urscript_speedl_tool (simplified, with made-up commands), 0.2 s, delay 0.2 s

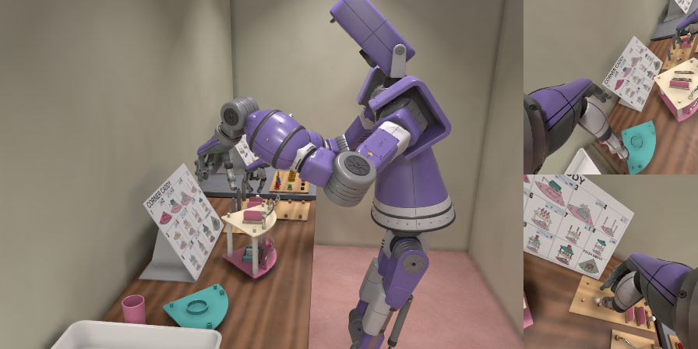R -35 612 1639, -3 100 -2, -94 -2 34, 17, tips 15 31 124, 23 63 125, 6 63 125, -10 41 66. L -120 393 1119, -1 100 0, 73 1 -68, 96, tips 15 12 123, 24 -105 124, 6 -106 125, -10 -41 66. Base. Camera 1566, 0 32 95, 100 1 0

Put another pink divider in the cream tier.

right: speedl(in_tool([-0.190, 0.150, 0.061, 0.00, -0.04, 1.50]), a=5)
right: rq_move(210)
right: set_thumb([0.000, 0.000, 0.000])
right: set_index([0.000, 0.000, 0.000])
right: set_middle([0.000, 0.000, 0.000])
right: set_ring([0.000, 0.000, 0.000])
left: speedl(in_tool([0.000, 0.000, 0.000, 0.00, 0.00, 0.00]), a=5)
left: rq_move(0)
left: set_thumb([0.000, 0.000, 0.000])
left: set_index([0.000, 0.000, 0.000])
left: set_middle([0.000, 0.000, 0.000])
left: set_ring([0.000, 0.000, 0.000])
set_base([0.000, 0.000, 0.00])
